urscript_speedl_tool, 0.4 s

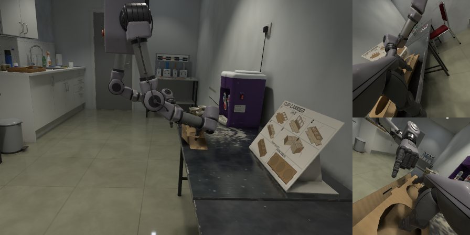R 126 412 1263, -17 95 27, -15 -29 94, 67, tips 15 0 124, 28 120 117, 5 44 74, -11 40 66, -27 38 59. L 23 394 1334, 18 96 -21, -52 28 81, 72, tips 15 12 123, 26 -105 125, 5 -44 74, -11 -40 66, -27 -37 60. Base. Camera 1192, 1 25 97, 100 -5 0

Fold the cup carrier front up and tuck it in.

speedl(in_tool([-0.002, 0.001, 0.006, 0.15, -0.02, 0.03]), a=5) # right
rq_move(76) # right
set_thumb([0.000, 0.000, 0.000]) # right
set_index([0.000, 0.000, 0.000]) # right
set_middle([0.000, 0.000, 0.000]) # right
set_ring([0.000, 0.000, 0.000]) # right
set_little([0.000, 0.000, 0.000]) # right
speedl(in_tool([-0.008, 0.040, 0.067, 0.30, -0.18, 0.04]), a=5) # left
rq_move(65) # left
set_thumb([0.000, 0.000, 0.000]) # left
set_index([0.000, 0.000, 0.000]) # left
set_middle([0.000, 0.000, 0.000]) # left
set_ring([0.000, 0.000, 0.000]) # left
set_little([0.000, 0.000, 0.000]) # left
set_base([0.000, 0.000, 0.000])
